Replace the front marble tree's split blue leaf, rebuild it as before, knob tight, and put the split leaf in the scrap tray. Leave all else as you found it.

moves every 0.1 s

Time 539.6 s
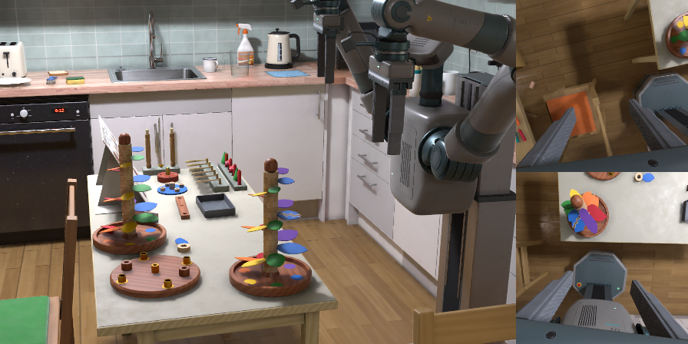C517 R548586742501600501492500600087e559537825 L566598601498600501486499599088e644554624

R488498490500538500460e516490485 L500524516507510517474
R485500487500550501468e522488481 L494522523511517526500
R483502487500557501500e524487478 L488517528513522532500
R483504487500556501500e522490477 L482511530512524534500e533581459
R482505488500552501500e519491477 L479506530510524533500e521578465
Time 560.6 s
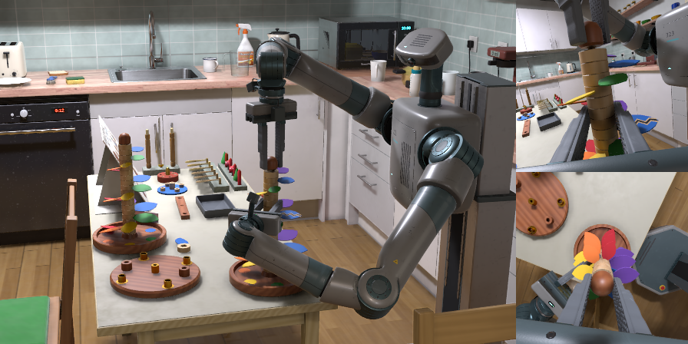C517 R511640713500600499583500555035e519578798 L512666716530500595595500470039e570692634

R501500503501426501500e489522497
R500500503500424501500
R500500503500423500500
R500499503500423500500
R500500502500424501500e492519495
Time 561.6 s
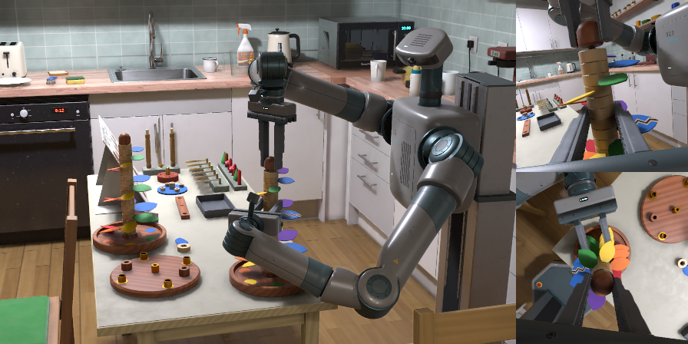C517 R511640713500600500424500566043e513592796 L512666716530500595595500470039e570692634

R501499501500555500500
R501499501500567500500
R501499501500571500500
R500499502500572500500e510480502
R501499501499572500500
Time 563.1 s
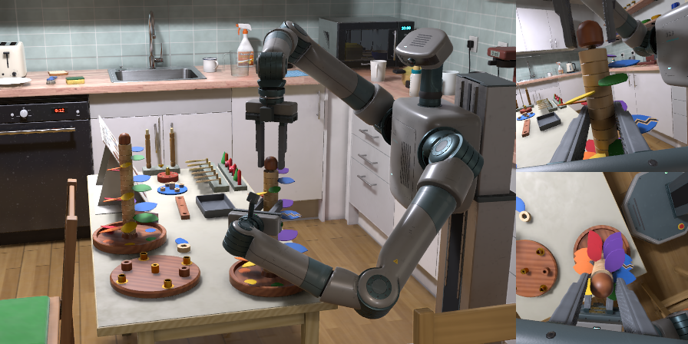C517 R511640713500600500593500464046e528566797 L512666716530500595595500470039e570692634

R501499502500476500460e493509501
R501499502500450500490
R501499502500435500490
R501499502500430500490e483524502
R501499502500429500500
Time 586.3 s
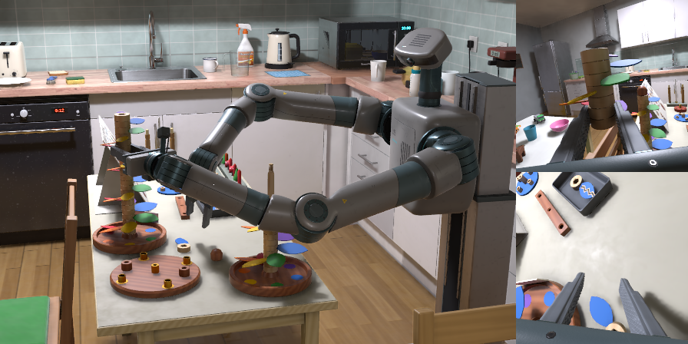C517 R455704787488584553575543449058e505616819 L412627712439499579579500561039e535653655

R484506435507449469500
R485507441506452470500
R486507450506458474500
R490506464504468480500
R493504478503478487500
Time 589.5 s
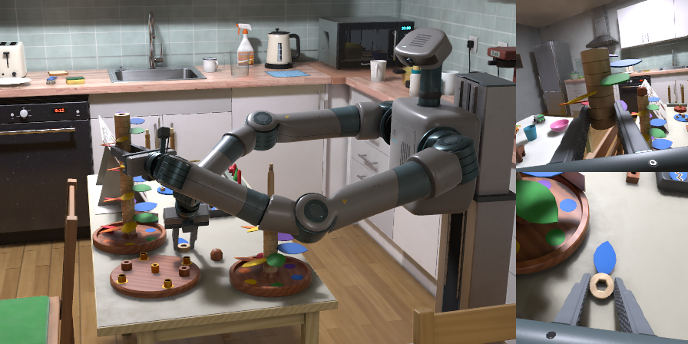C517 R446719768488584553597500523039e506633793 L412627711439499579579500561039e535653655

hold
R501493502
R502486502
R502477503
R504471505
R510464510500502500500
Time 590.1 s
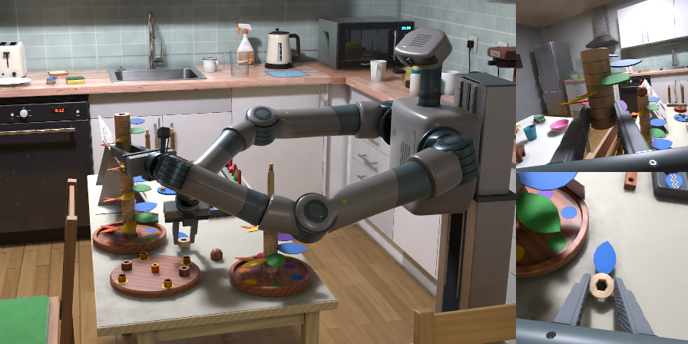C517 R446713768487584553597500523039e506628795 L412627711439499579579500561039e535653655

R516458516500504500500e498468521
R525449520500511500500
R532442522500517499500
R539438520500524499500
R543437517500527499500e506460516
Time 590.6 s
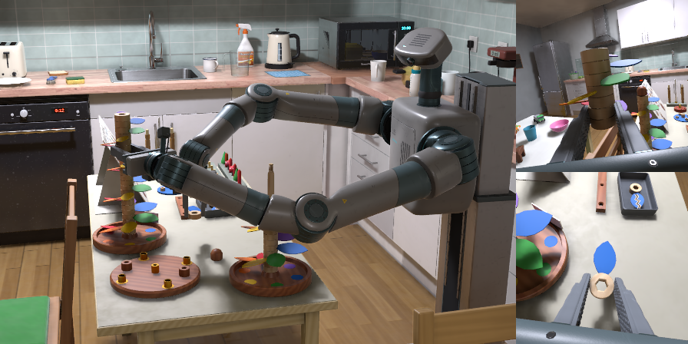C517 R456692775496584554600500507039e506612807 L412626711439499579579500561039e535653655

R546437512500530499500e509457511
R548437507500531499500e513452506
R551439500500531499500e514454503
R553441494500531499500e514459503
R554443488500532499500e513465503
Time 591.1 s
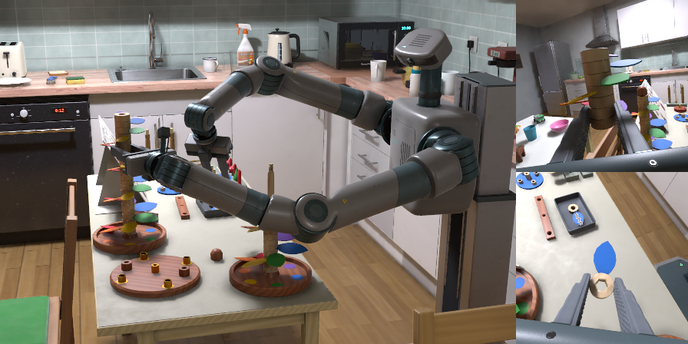C517 R476667778519584551594500465039e511592812 L412626711439499579579500561039e535653655

R555445482500532499500
R555448476500533499500
R555451470500533499500
R554454464500533499500
R553457458500533499500
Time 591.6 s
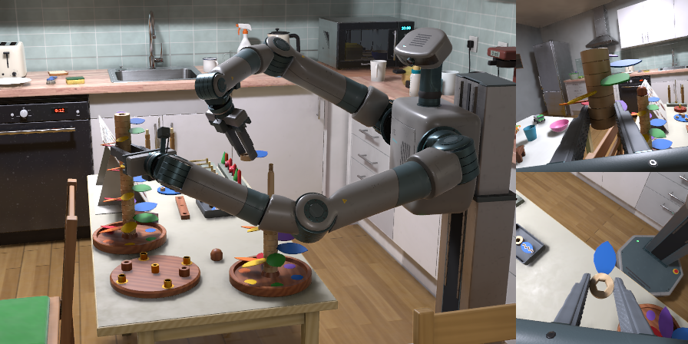C517 R498645768540584537568500426039e518578814 L412627711439499579579500561039e535653655

R550461451500534499500e515476488
R546465445500535499500e516477485
R540471439499536499500e513482482
R533476433499536499500e508490480
R522484428499537499500
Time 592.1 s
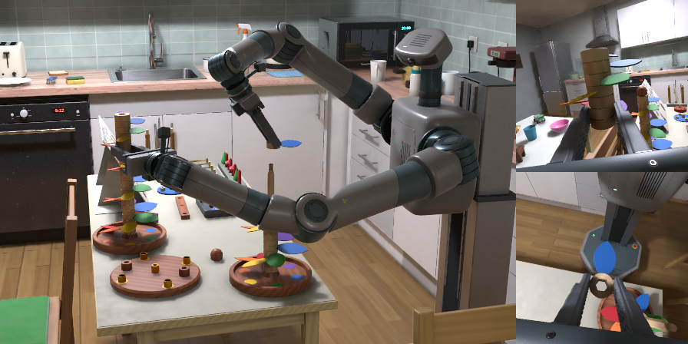C517 R516632745553584514524500403039e524568809 L412626711439499579579500561039e535653655

R510490425499537499500
R497498429499535500500
R488503438499531500500
R485506455499523500500
R486506471499516500500
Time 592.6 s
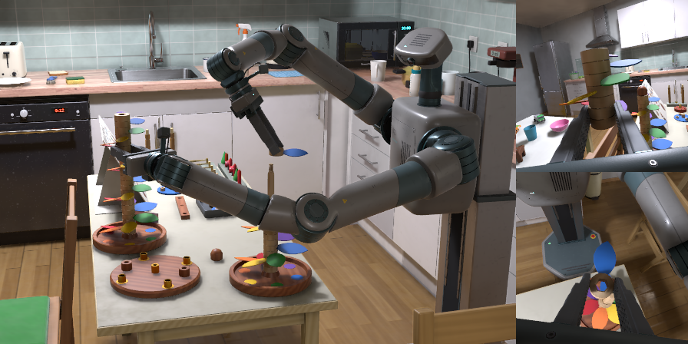C517 R516631717554584488478501402039e525569798 L412627711439499579579500561039e535653655

R491504485
hold
hold
hold
hold
R500504501
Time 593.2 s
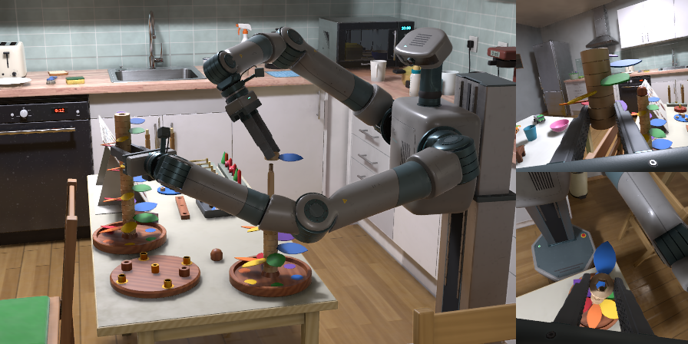C517 R513632713552584484471500404039e524570796 L412626711439499579579500561039e535653655

R500510500
R500516500
R500519501
R500521501e495510498
R501522501e495510498
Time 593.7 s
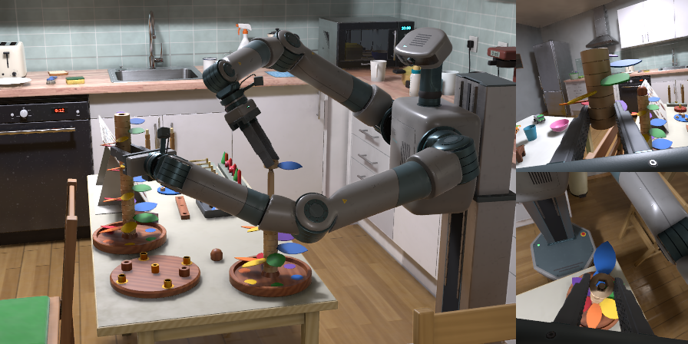C517 R513637713552584484471500404039e523573796 L412627711439499579579500561039e535653655

R502526501e493512498
R501530501e491515499
R501536502e489518499
R501540502e489520498
R501543502e488522498
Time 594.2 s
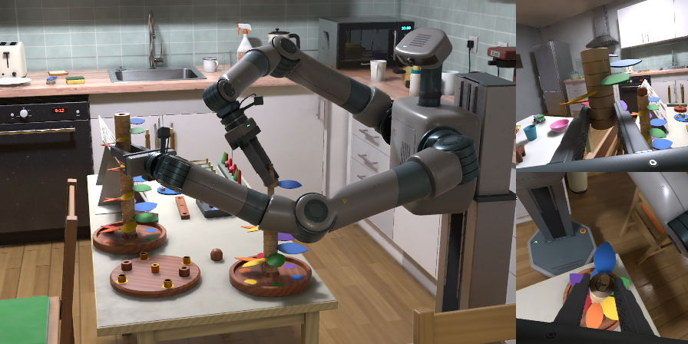C517 R513652713553584484471500404039e520578796 L412627711439499579579500561039e535653655

R501544502e489522497
R501542501
R501538501
R501529501
R501519502
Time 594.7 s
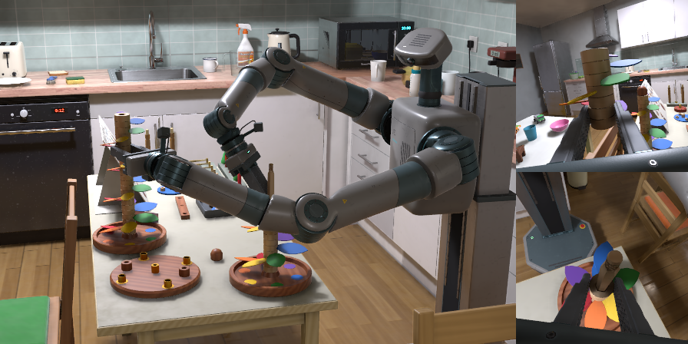C517 R513668713553583484471500404039e516586795 L412627711439499579579500561039e535653655

R501510502
hold
hold
hold
R501500501500500500515
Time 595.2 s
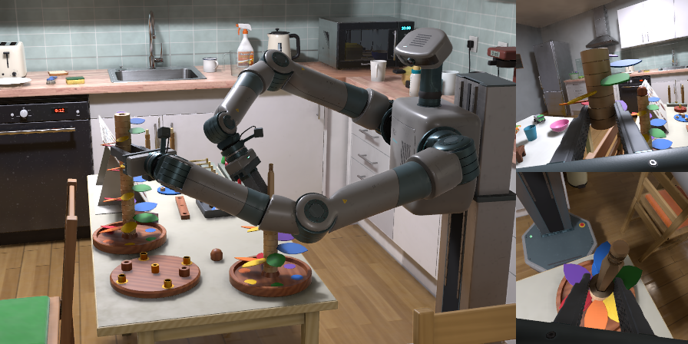C517 R513672713552584484471500404039e515587795 L412626711439499579579500561039e535653655

hold
R501499501
hold
R501497501
R498493502
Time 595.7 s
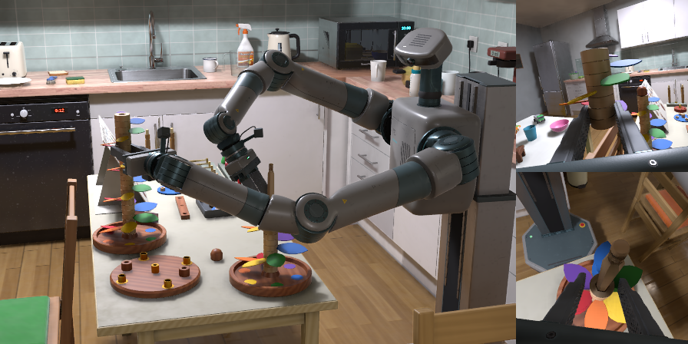C517 R513672713553584484471500404054e515587795 L412626711439499579579500561039e535653655

R494487503
R488478505
R484471507
R481469510499498502500
R480472513497494504500
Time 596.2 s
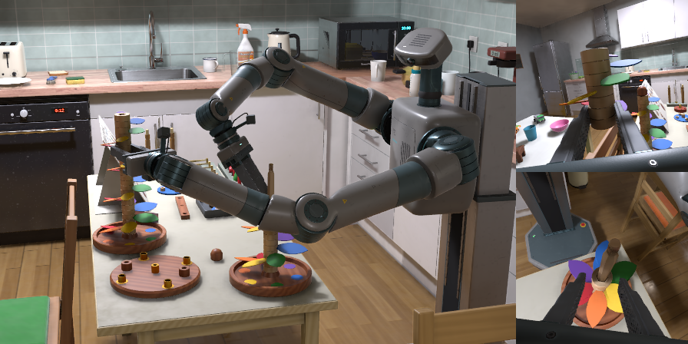C517 R507663715552584484471499404054e516585796 L412627711439499579579500561039e535653655

R473482523493483510500
R465492533488472516500
R457507542486463520500e494504524
R454520546486460521500
R456533546489458521500
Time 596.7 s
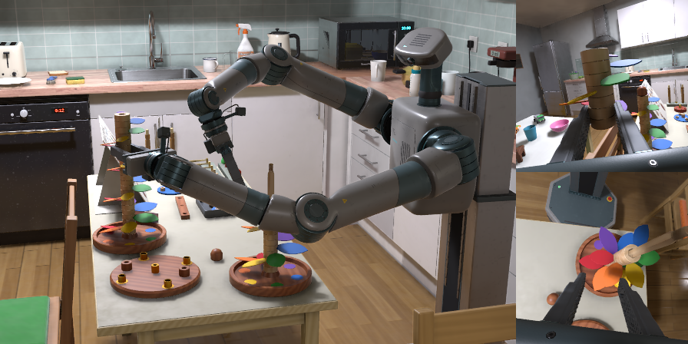C517 R490663730537592488518481404054e515584805 L412626711439499579579500561039e535653655

R460542545491458520500 L502498501
R464550541493458520500 L507495501500501500500
R468555537494458519500 L515492501500502500500
R474561531496458518500e489527516 L529490502500506501500
R479563525498459517500 L542489503500511501500
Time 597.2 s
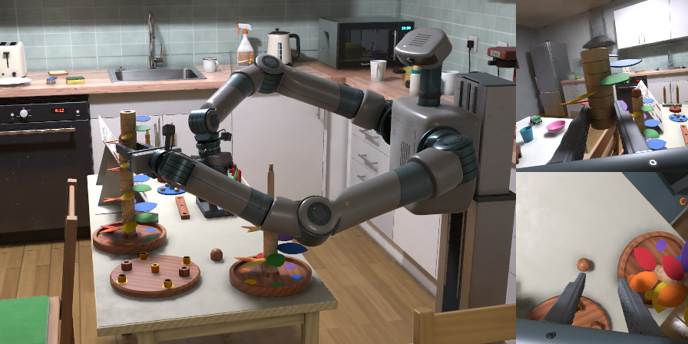C517 R475686746515599495575485435054e511593817 L418624712442499581581500558039e536654652

R485562518500462515500 L552490502500514501500
R491556512501466513500 L557492503500516500500
R495544506501475510500 L558494503500516500500
R499530503501483507500 L559494504500517500500e513508483
R500515501501491504500 L559495504500517500500
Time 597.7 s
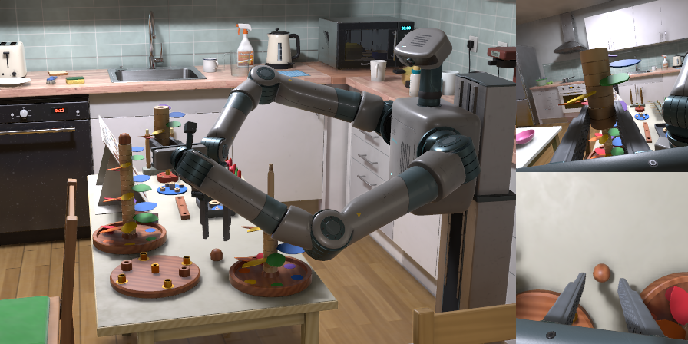C517 R472706749501600500596499471054e508602819 L441622713461499592592500539039e543660643

R501506501 L560496504500516500500
L560497504500516500500
L560498503500516500500
L559498503500516500500e513509488
L559499503500516500500e513508488
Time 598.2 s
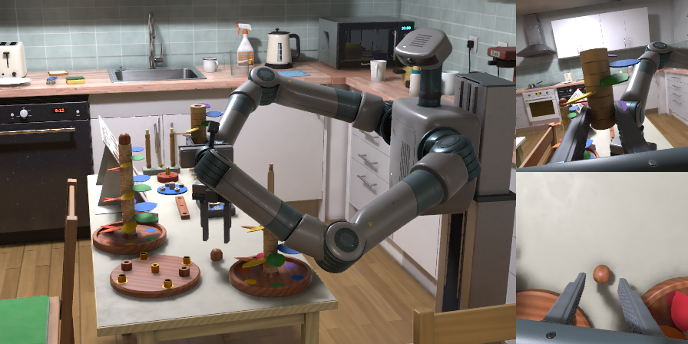C517 R472707749500600500596500473054e508603818 L463621714480500598598500520039e549664636

L559499503500516500500
L560500503500516500500
L560501504500516501500
L559503504500516501500e512511493
L559505503500516500500
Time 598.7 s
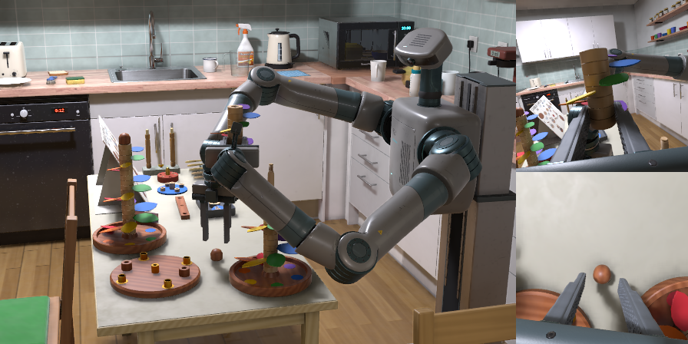C517 R472707749500600500596500473054e508603818 L490622715504500600600500496039e555669631

L558507503500517500500
L556510502500518500500
L551514502500518500500
L539515502500516500500
L525515502500512500500
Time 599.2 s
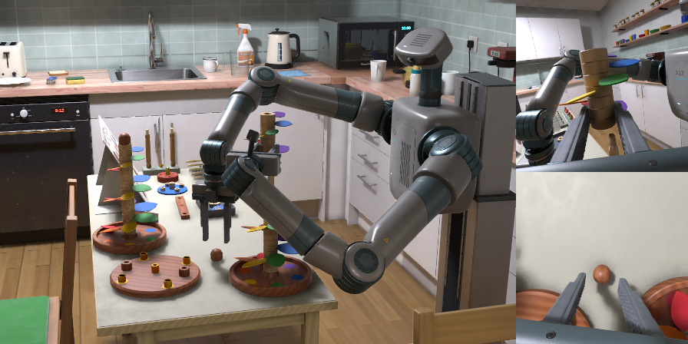C517 R472707749500600500596500473054e508603818 L510628716527500596596500473039e560674630

L513509501500508500500
hold
hold
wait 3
L500500502
hold
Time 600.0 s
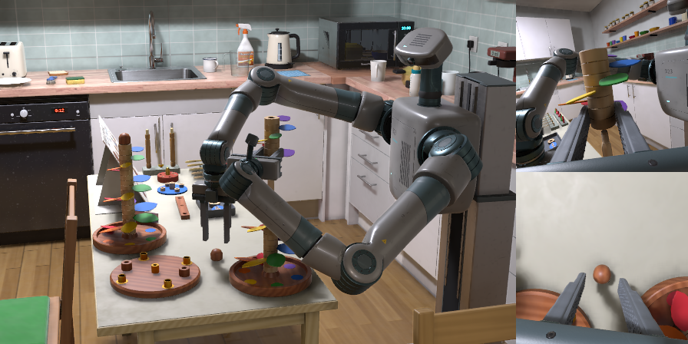C517 R472707749500600500596500473054e508603818 L512630716532500595595500468039e559676632

L500500502
hold
hold
R501504501 L501504501e501500499
R501510500 L501509502
R501518500 L501515501
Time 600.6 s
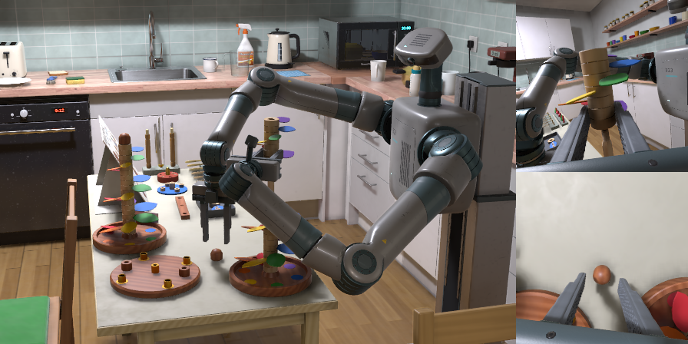C517 R472708749500600500596500473054e507603818 L512631716532500595595500468039e560676631

R501524499 L501519501
R501527500 L501520501
R501526500 L501521501
R501520501 L501523501
R501514501 L502526501
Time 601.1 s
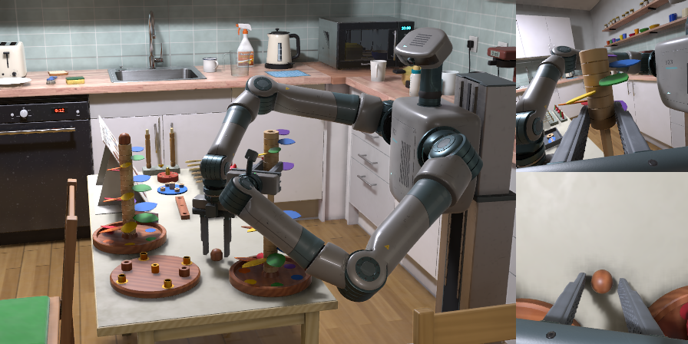C517 R472719749500600500596500473054e506610816 L512640716532500595595500468039e562681632

R501507501 L501531501
R501503501499500500460 L501535501e509514502
R501500501499500500460 L501538501
R501499501500500500460 L501538501
L501537501
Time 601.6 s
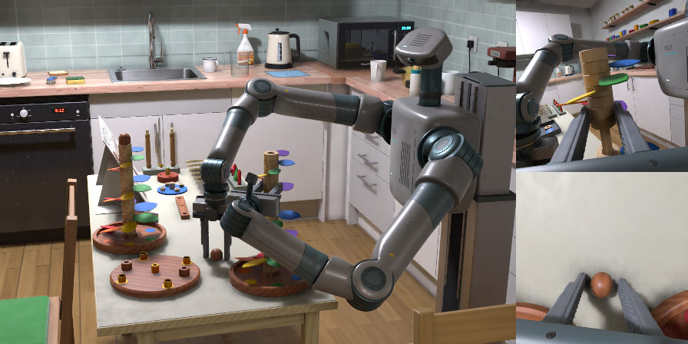C517 R472721749500600500596500473054e506612816 L512655716532500595595500468039e567688633

L501533501
R501499501500500500461 L501526501
L501517502
hold
L501503501
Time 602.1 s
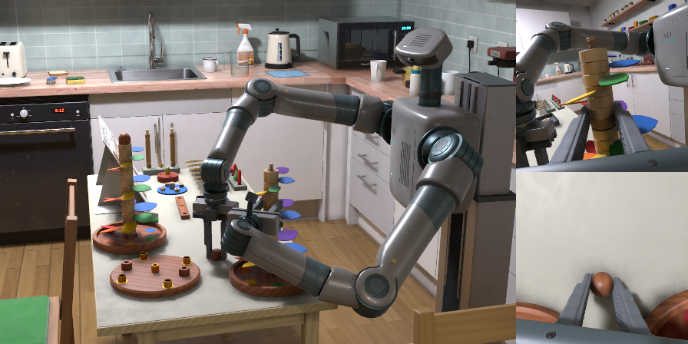C517 R472721749500600500596500473035e506612816 L512666716532500595595500468039e569692635

L501500501
hold
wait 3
R501492501e501496499
R501483501e502490500
R501465501500499500500e504481503
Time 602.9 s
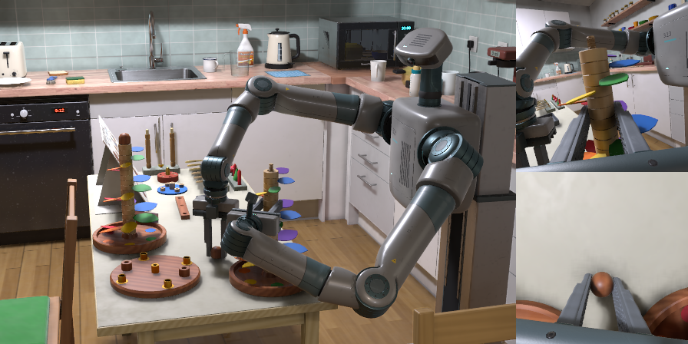C517 R472718749500600500596500473035e506610816 L512666716532500595595500468039e569692635

R501449500500496500500e506474506
R502434500500486500500e508468509
R503426499500475500500e510466510
R505421497500464500500e511467509
R507420496500457499500e511471507
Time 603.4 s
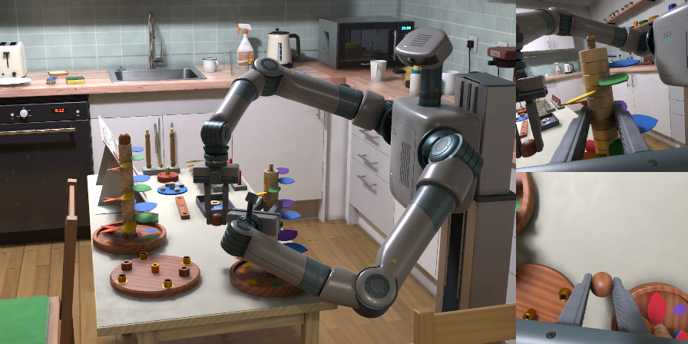C517 R473690748499600500600501503035e510596820 L512666716532500595595500468039e569692635

R510420493500452500500e510473503
R512421491500449500500e510475500
R515422488500448500500e510476495
R517423486501447500500
R522425482501445500500
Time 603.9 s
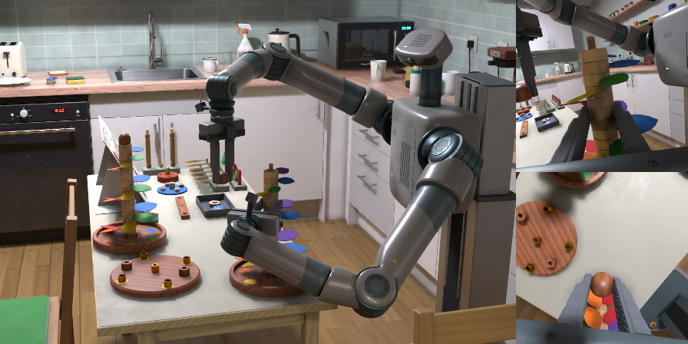C517 R478656743500600500571500570035e515584821 L512666716532500595595500468039e569692635

R526428478501443500500
R532432473500440500500e510481476
R536438468500438500500e510482471
R542447463500435500500e509486467
R547459459500434500500e507492463
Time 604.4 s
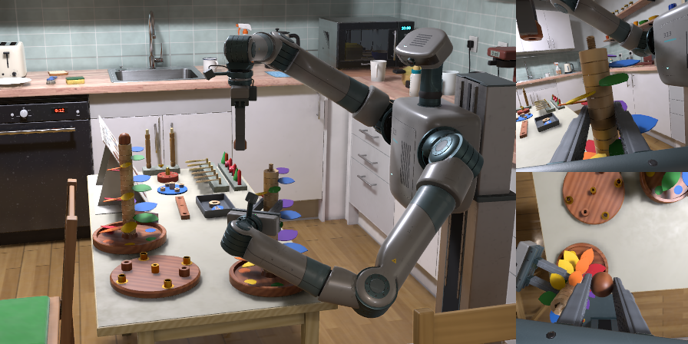C517 R492630730500600500489500599035e519575812 L512666716532500595595500468039e569692635

R550476457500432500500e504500463
R548492458500433500500e501507464
R541509465500436500500e495516470
R531520474500443500500e492521477
R519522485500456500500e490522486
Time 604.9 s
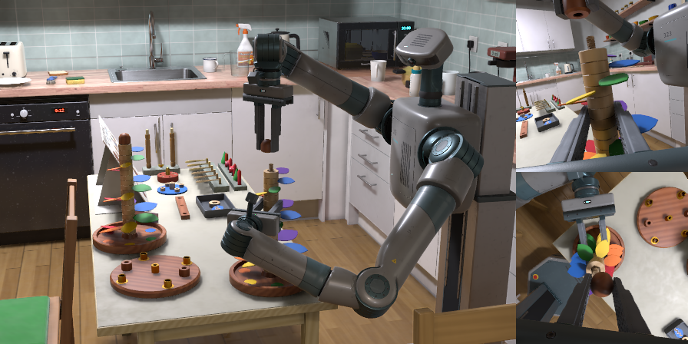C517 R509629715500600500418499557035e520578798 L512666716532500595595500468039e569692635

R510518493499469500500e492517493
R505511498499483499500
hold
R501501501500498500500
hold
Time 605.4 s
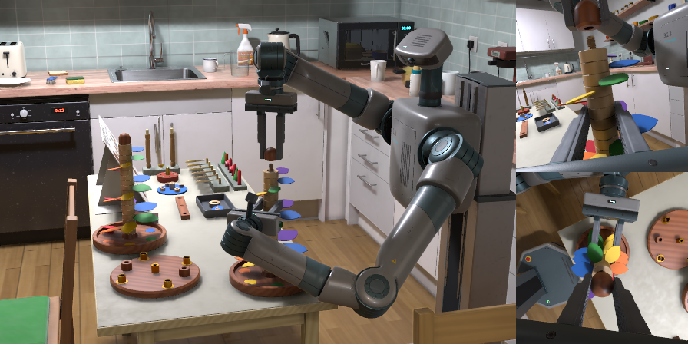C517 R511634713500600500405500532035e518582797 L512666716532500595595500468039e569692635

hold
R501502501
R501507502
R501512502
R501514502
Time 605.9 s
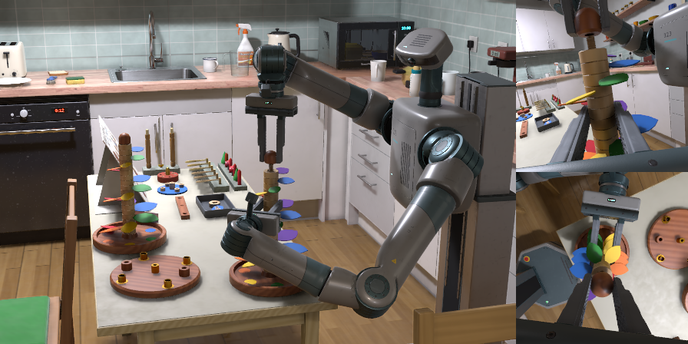C517 R511637713500600500405500532035e517583797 L512666716532500595595500468039e569692635

R501513501
R501511501500504500500
R500507502500525500500
R500502502500548500500e505489501
R501500502500567500500
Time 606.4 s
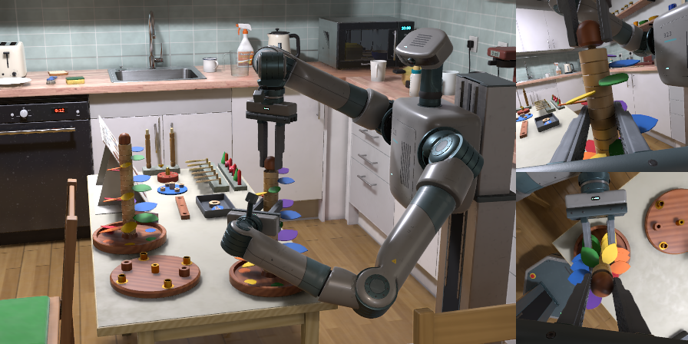C517 R511640713500600500421500561035e517583798 L512666716532500595595500468039e569692635

R501500502500574500500
R501500502500576500500e512479500
R501500503500576500500
R501500503500576500500e515477499
R501500503500576500500
